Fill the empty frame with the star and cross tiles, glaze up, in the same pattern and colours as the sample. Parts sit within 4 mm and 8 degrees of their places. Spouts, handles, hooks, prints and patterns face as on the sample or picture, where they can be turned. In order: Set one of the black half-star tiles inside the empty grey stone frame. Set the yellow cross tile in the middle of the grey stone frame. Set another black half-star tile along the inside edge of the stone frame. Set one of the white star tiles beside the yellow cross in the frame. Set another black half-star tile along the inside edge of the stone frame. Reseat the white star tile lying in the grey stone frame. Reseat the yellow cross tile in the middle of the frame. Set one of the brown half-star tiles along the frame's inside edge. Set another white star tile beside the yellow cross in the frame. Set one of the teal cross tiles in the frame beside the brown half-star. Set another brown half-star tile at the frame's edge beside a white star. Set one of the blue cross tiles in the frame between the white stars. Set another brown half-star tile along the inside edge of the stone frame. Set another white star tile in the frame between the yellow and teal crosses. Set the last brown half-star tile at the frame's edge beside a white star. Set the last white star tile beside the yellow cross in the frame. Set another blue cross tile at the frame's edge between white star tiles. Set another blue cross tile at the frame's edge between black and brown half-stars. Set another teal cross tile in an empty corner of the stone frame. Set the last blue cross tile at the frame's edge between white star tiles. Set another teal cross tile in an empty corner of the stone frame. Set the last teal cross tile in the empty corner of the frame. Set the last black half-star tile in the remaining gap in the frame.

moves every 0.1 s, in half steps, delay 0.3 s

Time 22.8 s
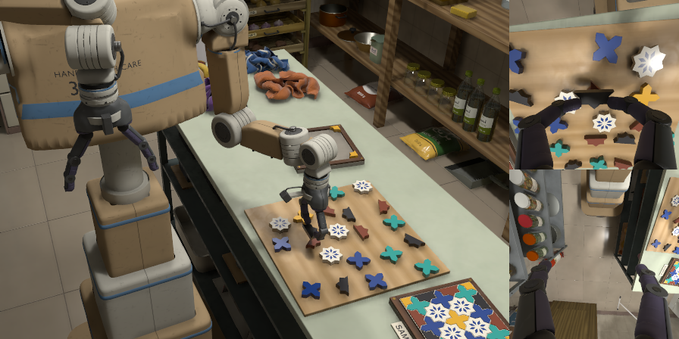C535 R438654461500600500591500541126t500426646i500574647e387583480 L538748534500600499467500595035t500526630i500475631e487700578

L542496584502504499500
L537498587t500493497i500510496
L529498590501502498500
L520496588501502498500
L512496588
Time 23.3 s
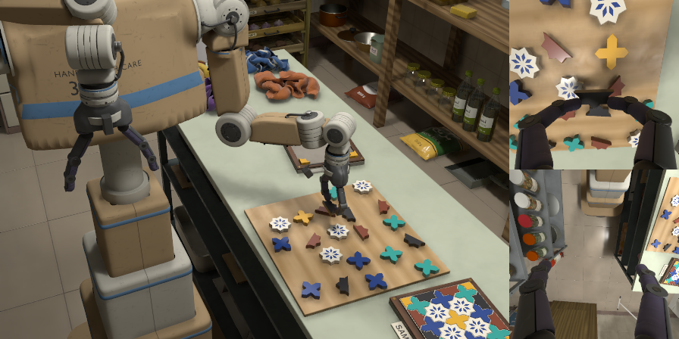C535 R438654461500600500591500541126t500426646i500574647e387583479 L552747557499600499470500595035t500526630i500475631e489700580

L504498588502502499500
L497498592502504499500
L488496592
L481496595502502499500
L474498594502502499500
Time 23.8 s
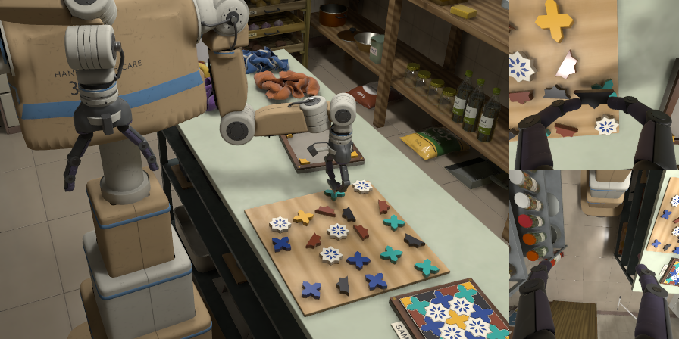C535 R438654461500600500591500541126t500426646i500574647e387583479 L556748581500600499472501596035t500526630i500475631e489700582

L468498594502502499500
L462496596502504499500
L456496597
L454498596500502500500
L451500594
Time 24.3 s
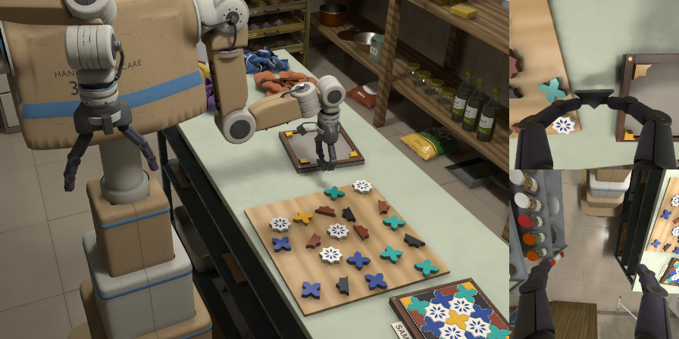C535 R438654461500600500591500541126t500426646i500574647e387583479 L550748607500600499474501597035t500526630i500475631e487700584

L457508578502502501500
L466516563
L477518544
L485518527
L491514513
